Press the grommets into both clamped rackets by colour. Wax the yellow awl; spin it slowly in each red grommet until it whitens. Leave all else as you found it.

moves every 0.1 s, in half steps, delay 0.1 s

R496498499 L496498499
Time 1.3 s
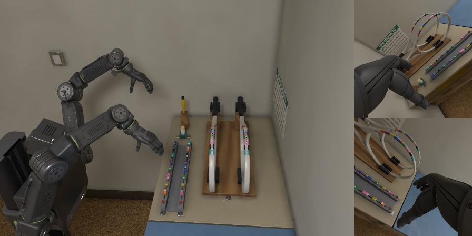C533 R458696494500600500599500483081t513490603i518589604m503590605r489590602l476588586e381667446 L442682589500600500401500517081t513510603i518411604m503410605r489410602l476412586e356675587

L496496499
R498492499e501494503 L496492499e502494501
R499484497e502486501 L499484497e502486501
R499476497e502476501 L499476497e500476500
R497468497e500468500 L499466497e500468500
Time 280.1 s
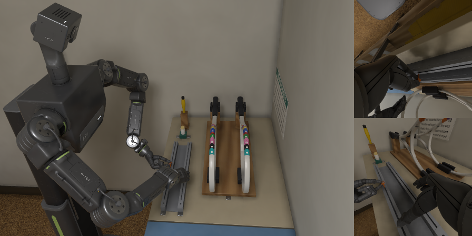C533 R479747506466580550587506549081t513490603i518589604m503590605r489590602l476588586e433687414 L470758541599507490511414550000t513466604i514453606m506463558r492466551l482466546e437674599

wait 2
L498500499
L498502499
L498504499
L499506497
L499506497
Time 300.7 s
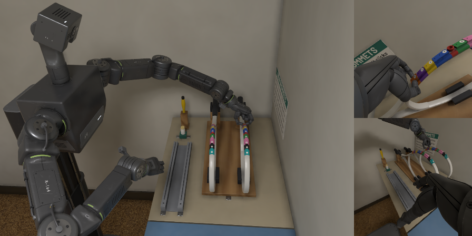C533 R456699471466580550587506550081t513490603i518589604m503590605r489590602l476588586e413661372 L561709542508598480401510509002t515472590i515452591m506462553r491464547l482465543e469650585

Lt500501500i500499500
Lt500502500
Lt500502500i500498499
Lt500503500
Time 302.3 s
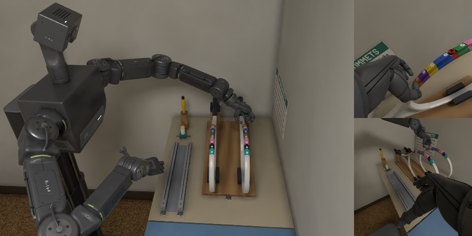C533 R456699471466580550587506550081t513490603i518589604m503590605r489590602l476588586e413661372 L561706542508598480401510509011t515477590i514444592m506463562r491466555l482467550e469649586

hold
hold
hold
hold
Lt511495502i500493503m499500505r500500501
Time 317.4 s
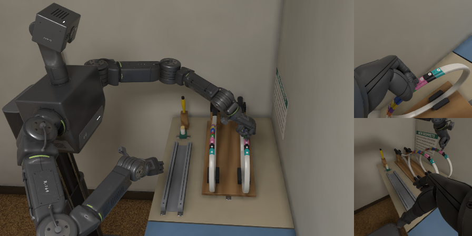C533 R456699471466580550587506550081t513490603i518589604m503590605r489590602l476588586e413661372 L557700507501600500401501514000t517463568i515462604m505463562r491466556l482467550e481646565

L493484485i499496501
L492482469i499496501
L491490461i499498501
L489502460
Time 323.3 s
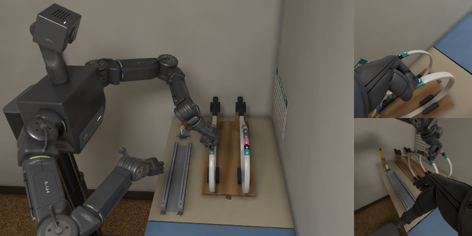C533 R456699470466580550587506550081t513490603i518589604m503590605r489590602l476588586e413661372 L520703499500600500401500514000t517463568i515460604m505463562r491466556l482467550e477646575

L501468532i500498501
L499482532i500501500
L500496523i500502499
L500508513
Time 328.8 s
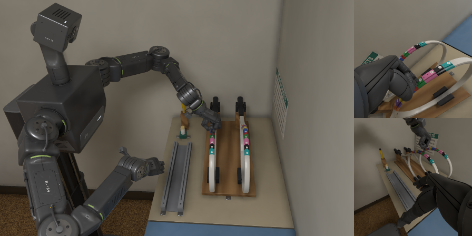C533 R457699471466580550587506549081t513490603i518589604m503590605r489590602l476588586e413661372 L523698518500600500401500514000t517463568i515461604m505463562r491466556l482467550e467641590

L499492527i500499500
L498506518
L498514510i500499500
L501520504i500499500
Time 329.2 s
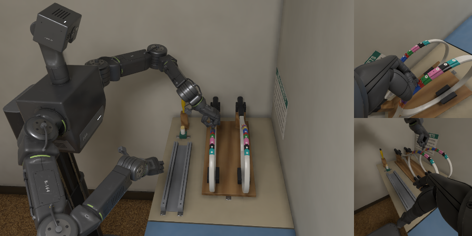C533 R456699471466580550587506549081t513490603i518589604m503590605r489590602l476588586e413661372 L523696522500600500401500514000t517463568i515461604m505463562r491466556l482467550e465639593

L499522502i500499500
L497522501i500499500
L496522501i500499500
L496522501
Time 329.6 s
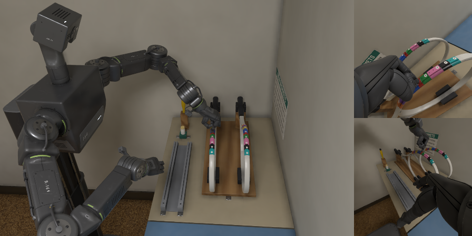C533 R456699471466580550587506550081t513490603i518589604m503590605r489590602l476588586e413661372 L523698523500600500401500514000t517464568i515463603m505463562r491466556l482467550e465640593

Li499498501
Li499497501
hold
Li499496502
Li499494502
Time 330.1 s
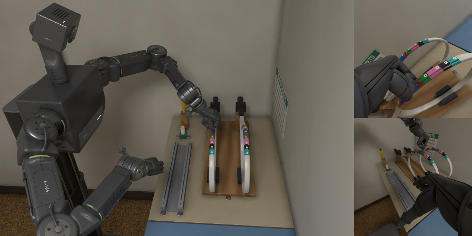C533 R456699471466580550587506550081t513490603i518589604m503590605r489590602l476588586e413661372 L523699523501600500401501514000t517464568i515464603m505463562r491466556l482467550e465641593

L496518501
L493504502i499492502
L494490504i499493502
L495480513
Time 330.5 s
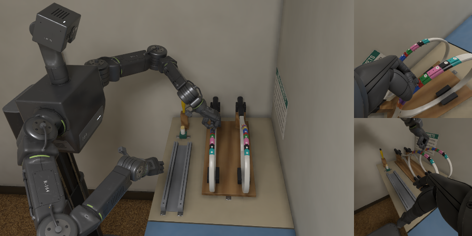C533 R456699471466580550587506550081t513490603i518589604m503590605r489590602l476588586e413661372 L523699523501600500401501514000t517463568i515463603m505463562r491466556l482467550e465641593

L499476525i499494502
L500482534i499497501
L500496534i500503500
L499508525
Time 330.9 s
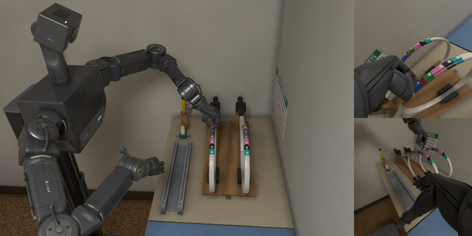C533 R457699471466580550587506549081t513490603i518589604m503590605r489590602l476588586e413661372 L523696525500600500401500514000t517463568i514456605m505463562r491466556l482467550e463640595

L500514513
L501518504
L499522502
L498524499
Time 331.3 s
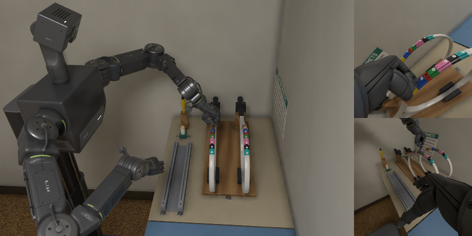C533 R456699471466580550587506549081t513490603i518589604m503590605r489590602l476588586e413661372 L524697529500600500401500514000t517463568i514460605m505463562r491466556l482467550e462640596

L494524500
L494526500i500499500
hold
hold
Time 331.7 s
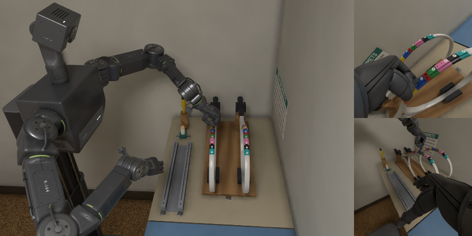C533 R456699471466580550587506550081t513490603i518589604m503590605r489590602l476588586e413661372 L524699529501600500401501514000t517463568i515461604m505463562r491466556l482467550e462640596

hold
Li500498501
hold
L492520499
L492506499e503494499
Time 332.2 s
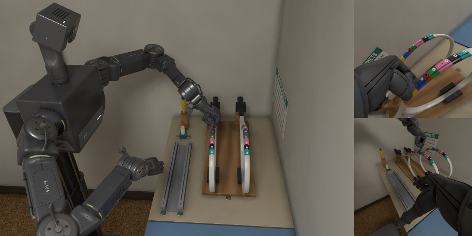C533 R456699471466580550587506550081t513490603i518589604m503590605r489590602l476588586e413661372 L524699529501600499401501514000t517463568i515462604m505463562r491466556l482467550e462641596

L493492502
L496484516
L500482530
L501488539
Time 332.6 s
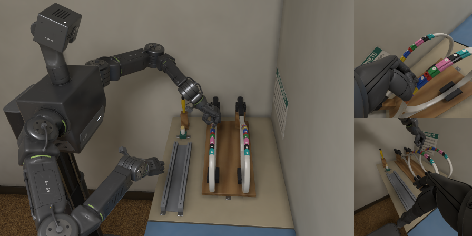C533 R457699471466580550587506549081t513490603i518589604m503590605r489590602l476588586e413661372 L524698530500600500401500514000t517463568i515460604m505463562r491466556l482467550e462639596

L498500540
L500510530
L498516516
L501520504
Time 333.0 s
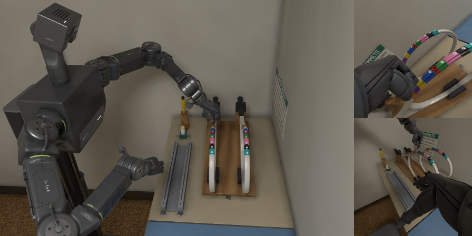C533 R456699471466580550587506549081t513490603i518589604m503590605r489590602l476588586e413661372 L524698535500600500401500514000t517463568i515460604m505463562r491466556l482467550e458638600

L498522499
L497522497
L495524496i500501500
L494524498
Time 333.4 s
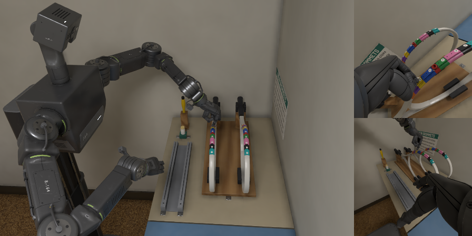C533 R456699471466580550587506550081t513490603i518589604m503590605r489590602l476588586e413661372 L525700536501600500401501514000t517463568i515461604m505463562r491466556l482467550e458639600

L494524498
Li499498501
L494522498
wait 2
L494506500
L495492502
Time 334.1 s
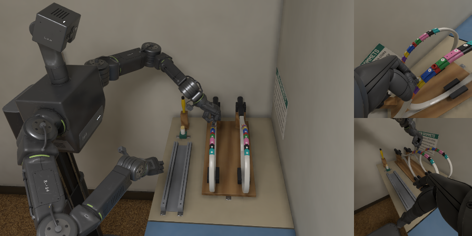C533 R456699471466580550587506550081t513490603i518589604m503590605r489590602l476588586e413661372 L525700536501600499401501514000t517463568i515462604m505463562r491466556l482467550e458640599

L497486514i499496501
L500484523i499496501
L499490532i499497501
L499502532i500498501
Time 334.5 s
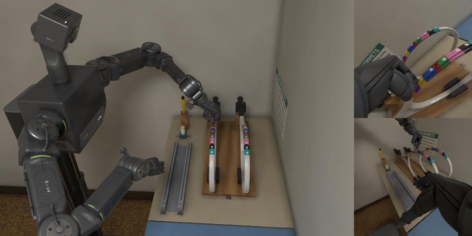C533 R457699471466580550587506549081t513490603i518589604m503590605r489590602l476588586e413661372 L525699537500600500401500514000t517463568i515461604m505463562r491466556l482467550e457639600

L497512525i500499500
L500518513
L499520502
L499522497
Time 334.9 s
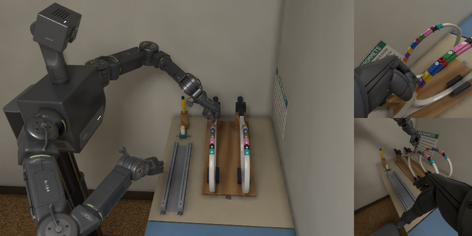C533 R456699471466580550587506549081t513490603i518589604m503590605r489590602l476588586e413661372 L525700541500600500401500514000t517463568i515460605m505463562r491466556l482467550e455639602

L498522495
L495524496i499497501
L495524496
hold
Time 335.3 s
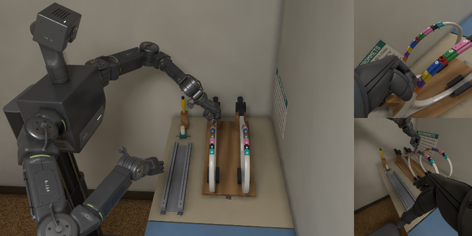C533 R456699471466580550587506550081t513490603i518589604m503590605r489590602l476588586e413661372 L526701541501600500401501514000t517463568i515461604m505463562r491466556l482467550e455639602

L495524496
hold
hold
hold
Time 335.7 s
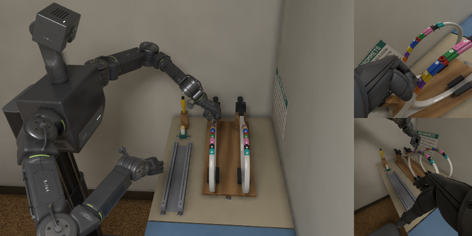C533 R456699471466580550587506550081t513490603i518589604m503590605r489590602l476588586e413661372 L526702541501600500401501514000t517463568i515462603m505463562r491466556l482467550e456640602

L491528495
L491530495
Li499495502
L492530493
Li499495501
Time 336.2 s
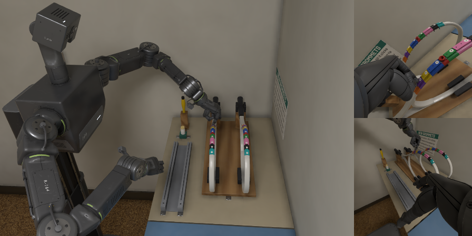C533 R456699471466580550587506550081t513490603i518589604m503590605r489590602l476588586e413661372 L526702541502600500401502514000t517463568i515462604m505463562r491466556l482467550e456640602

Li500497501
hold
Li500499501
L491526495i499497501
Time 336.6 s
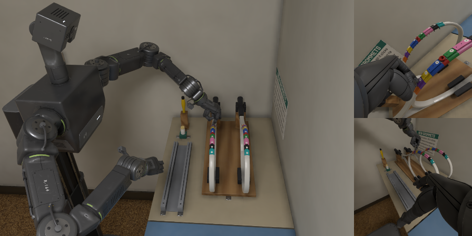C533 R456699471466580550587506550081t513490603i518589604m503590605r489590602l476588586e413661372 L526702541502600500401502513000t517463568i515462603m505463562r491466556l482467550e456640601

L491510497i500498500
L491492501i500499500
L493486512i500497501
L498486523i500503499
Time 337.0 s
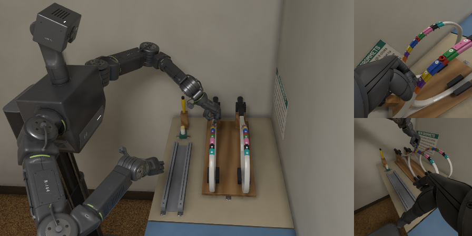C533 R457699471466580550587506549081t513490603i518589604m503590605r489590602l476588586e413661372 L526702541500600500401500514000t517463568i515460604m505463562r491466556l482467550e455640602

L499494532i500502500
L498506533i500500501
L498516523e493492506
L500520513e503496499
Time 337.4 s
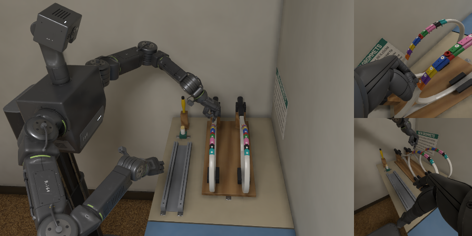C533 R456699471466580550587506549081t513490603i518589604m503590605r489590602l476588586e413661372 L526701545500600500401500514000t517463568i515461604m505463562r491466556l482467550e453639604

L499522502i500499500
L499524496
L496526494
L494528493i500498501
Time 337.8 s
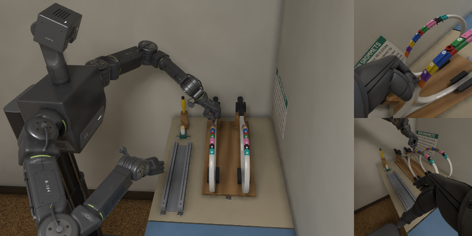C533 R457699471466580550587506549081t513490603i518589604m503590605r489590602l476588586e413661372 L526704547500600500401500514000t517463568i515462604m505463562r491466556l482467550e453638604

L494530493i500498501
Li499498501
hold
hold
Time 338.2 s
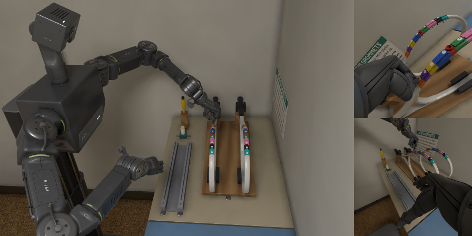C533 R456699471466580550587506550081t513490603i518589604m503590605r489590602l476588586e413661372 L526704547502600500401502513000t517463568i515462604m505463562r491466556l482467550e453639603

hold
L492508497
L494490500
L496470501i499496501
L498452499i499496501
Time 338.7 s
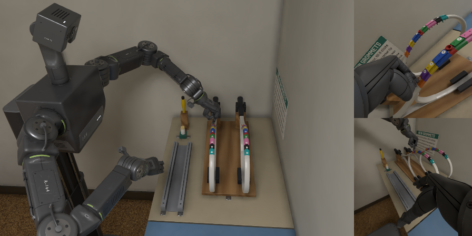C533 R456699471466580550587506549081t513490603i518589604m503590605r489590602l476588586e413661372 L526704547500600500401500514000t517463568i515461604m505463562r491466556l482467550e453639603

L496440501i500497501
L493446502i500498501
L494462500i500499500
hold
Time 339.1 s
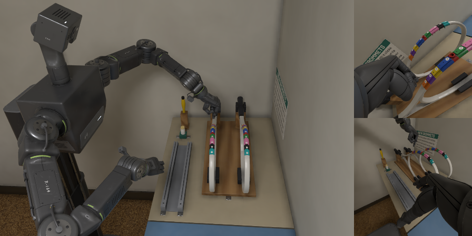C533 R456699471466580550587506549081t513490603i518589604m503590605r489590602l476588586e413661372 L526696547500600500401500514000t517463568i515459605m505463562r491466556l482467550e452637605

Li500501500
hold
hold
hold
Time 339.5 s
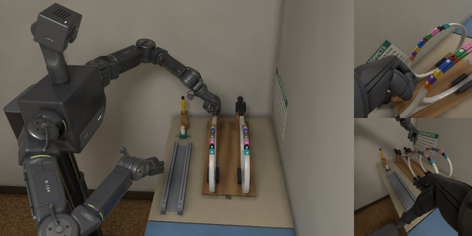C533 R457699471466580550587506549081t513490603i518589604m503590605r489590602l476588586e413661372 L526695547500600500401500514000t517463568i515460605m505463562r491466556l482467550e451636605

hold
Lt500500506i499492502m500500504
Lt499507524i500477504m499498517
Lt496527535i501462502m498480535
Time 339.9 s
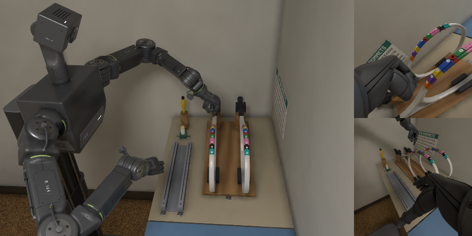C533 R456699471466580550587506550081t513490603i518589604m503590605r489590602l476588586e413661372 L526695547500600500401500514000t517463569i514458605m505463563r491466556l482467550e451636605

Lt496543528i504465499m500454537
Lt497537512i505474496m501456523l501500500
Li504487497m502469507
Lt499510498i503494498m501485500
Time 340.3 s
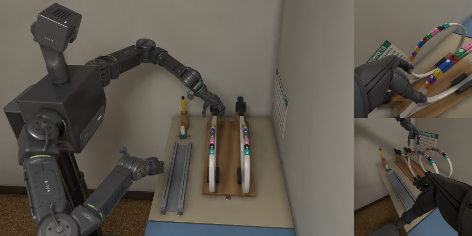C533 R456699471466580550587506549081t513490603i518589604m503590605r489590602l476588586e413661372 L526695547500600500401500514073t513503605i518415606m505420606r491466556l482467550e451636605

hold
Lt500503499
L488496509t500491501i500505500m500506499
L471490526500498500500t500485501i500510500m500512500
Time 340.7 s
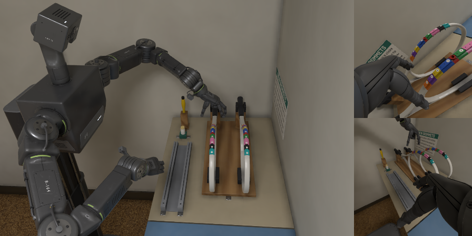C533 R456699471466580550587506549081t513490603i518589604m503590605r489590602l476588586e413661372 L526695547500600500401500514081t512510603i520414605m505411606r491466556l482467550e451636605

L453486557500496500500t500486501m500512500
L438486592500494500500t500488500i500505498m500512500
L432490622500490500500t500488500i500507499m500512500
L432494639500488500500t500494500i500511500m500512500
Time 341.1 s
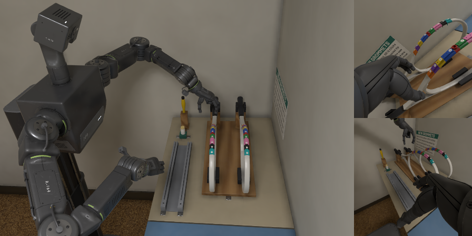C533 R457699471466580550587506550081t513490603i518589604m503590605r489590602l476588586e413661372 L521693554500600500401500512057t513494605i520424605m505424605r491466556l482467550e444635609

L433500648500484500500t500495500i500507500m500505500
L439506650500482500500i500505500m500504500
L440510651500478500500i500501500
L444514652502476501500t501494499i500503500m500505499r500500498l500500499e402482513
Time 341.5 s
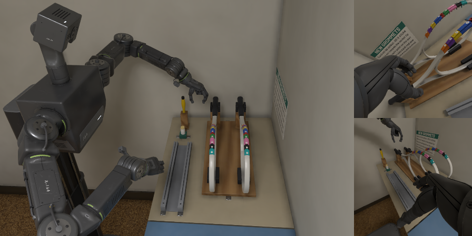C533 R456699471466580550587506550081t513490603i518589604m503590605r489590602l476588586e413661372 L510693579500600499400500503039t512486605i520434605m505435605r491466556l482467550e424631616

L445518655502476501500t500499500i500501500m500501500r501500500l501500500e417490506
L446524653502476501500i500501500l500500501
L447532651500478500500i500501500r500500501l500500501
L447538649500480500500m500499500
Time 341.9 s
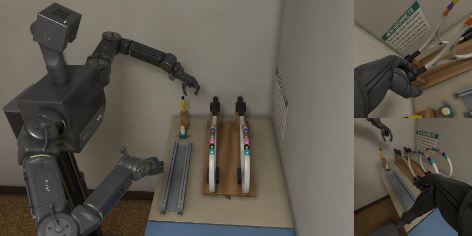C533 R456699471466580550587506549081t513490603i518589604m503590605r489590602l476588586e413661372 L503696601500600500400500492035t513484605i520436605m505437605r492466555l482467550e410629618

L451548646500482500500
L455562639502484501500
L464570617e510512502
L473574584503492499500e523518502
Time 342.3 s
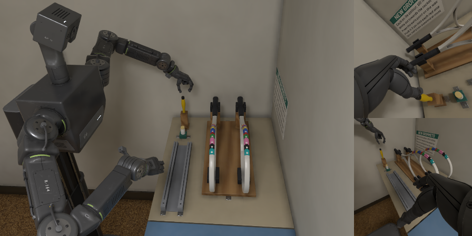C533 R456699471466580550587506549081t513490603i518589604m503590605r489590602l476588586e413661372 L494705626500600499402499481035t513484605i520437605m505436605r492466556l482467550e405627617

L482562549
L489540524
hold
hold
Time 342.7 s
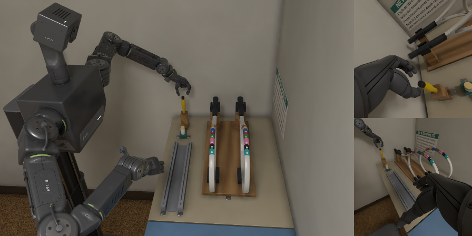C533 R457699471466580550587506549081t513490603i518589604m503590605r489590602l476588586e413661372 L492714635500600499402500479035t513484605i520437605m505436605r492466556l482467550e408629618

hold
hold
L495510496
L494524493t500499500i500502500m500502500
L494532493t500495499l500500499
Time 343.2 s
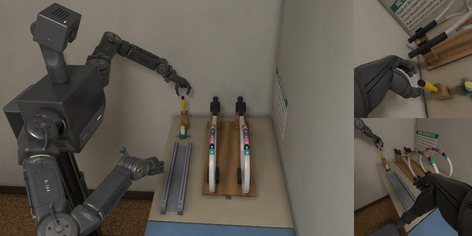C533 R456699471466580550587506549081t513490603i518589604m503590605r489590602l476588586e413661372 L492715635500600500402500479035t513484605i520437605m505436605r492466556l482467550e409630618

L495532496t500498500i500502500m500502500
L496526499t500496500i500502500m500502500
L496518499t500493499i500504499m500504499r500500498l501500499
Lt500501500i500501500m500501500r500499500l501500501
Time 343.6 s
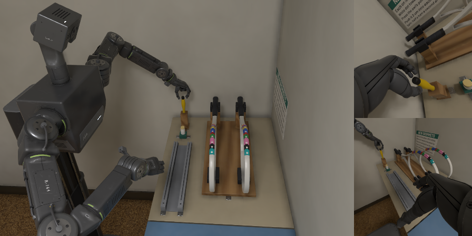C533 R456699471466580550587506549081t513490603i518589604m503590605r489590602l476588586e413661372 L491720634500600500402500479030t513481604i520439605m505439605r492466556l482467550e411630618

Li500499500r500500501l500500501
Lr500500501
Lt500498500i500502500m500502500
Lt500495500i500504500m500505500
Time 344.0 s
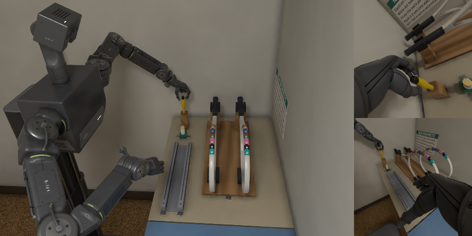C533 R456699471466580550587506549081t513490603i518589604m503590605r489590602l476588586e413661372 L491722634500600500402500479028t513481604i520440605m505440605r492466556l482467550e412631618

Li500504500
Lt500496500i500504500m500505500
Lt500496500i500504500m500505500
Li500504500m500505500
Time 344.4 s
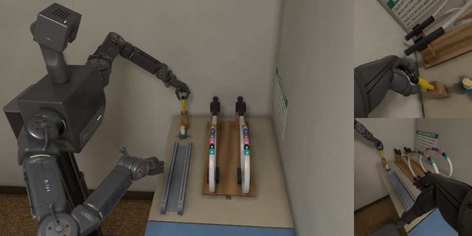C533 R456699471466580550587506549081t513490603i518589604m503590605r489590602l476588586e413661372 L491722634500600500402500479020t513477604i520444605m505445605r492466556l482467550e412631618

Lt500496500i500504500m500505500
Lt500498500i500504500m500505500
Lt500501500i500505500m500500499
Lt500495499i500501500m500502499
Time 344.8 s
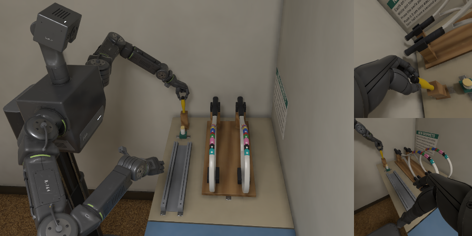C533 R456699471466580550587506549081t513490603i518589604m503590605r489590602l476588586e413661372 L491722634500600500402500479013t513475605i520448605m505450606r492466556l482467550e412631618

Lt501489497i499502499m500504498r500500498l501500498
Lt501488497
Lt501491497i499503498r500500497l501500498
L499496497m499505498l501500498
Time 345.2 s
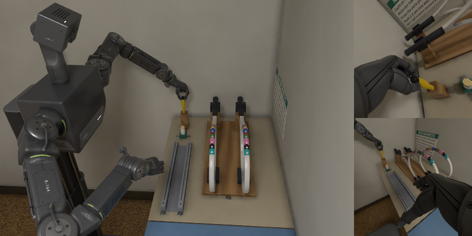C533 R456699471466580550587506549081t513490603i518589604m503590605r489590602l476588586e413661372 L491722634500600500402500479011t513473604i520449605m506450605r492466554l482467549e412631618

L499490497i500504499r500500498
L499470497r500500498l500500498
L496446499
L496422499t500492498r500500498l500500498
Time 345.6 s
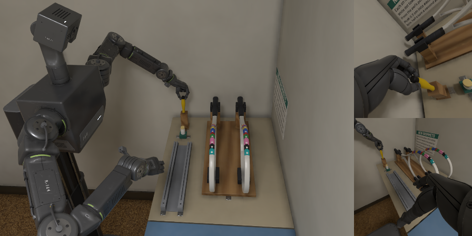C533 R457699471466580550587506550081t513490603i518589604m503590605r489590602l476588586e413661372 L491720634500600500402500479011t513473604i520448605m505450605r492466552l483467547e411630618

L496404499
L497394497r500500498l500499498
L498390493t501490497i499505498m500505497r500499498e453486495
L495402473t501489497m500506497
